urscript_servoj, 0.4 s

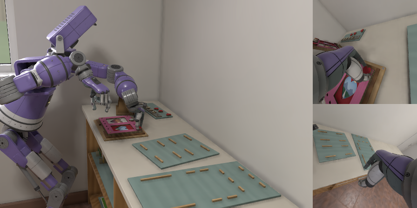R joints 127 94 -73 135 75 -89 58, 401 -360 252, 0 0 -100, 94 -34 0, 27, tips 15 18 125, 15 76 126, 6 43 74, -10 40 66. L joints 113 -4 -100 66 66 -109 144, 541 -20 47, 0 0 -100, -27 -96 0, 16, tips 15 -25 124, 15 -68 126, 6 -44 73, -10 -41 64. Torso joints 383. Base. Camera 670 -1621 661, -2 96 -29, 100 4 4
servoj([2.2091, 1.6382, -1.2677, 2.3528, 1.3024, -1.5477, 1.0209]) # right
rq_move(183) # right
set_thumb([0.015, 0.018, 0.125]) # right
set_index([0.015, 0.076, 0.126]) # right
set_middle([0.006, 0.043, 0.074]) # right
set_ring([-0.010, 0.040, 0.066]) # right
servoj([1.9694, -0.0720, -1.7485, 1.1596, 1.1546, -1.9035, 2.5163]) # left
rq_move(211) # left
set_thumb([0.015, -0.025, 0.124]) # left
set_index([0.015, -0.068, 0.126]) # left
set_middle([0.006, -0.044, 0.073]) # left
set_ring([-0.010, -0.041, 0.064]) # left
set_torso([0.383])
set_base([0.000, 0.000, 0.0000])

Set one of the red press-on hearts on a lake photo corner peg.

rq_move(182) # right
servoj([1.9667, -0.0727, -1.7498, 1.1580, 1.1523, -1.9013, 2.5166]) # left
rq_move(214) # left
set_thumb([0.016, -0.025, 0.124]) # left
set_index([0.015, -0.067, 0.126]) # left
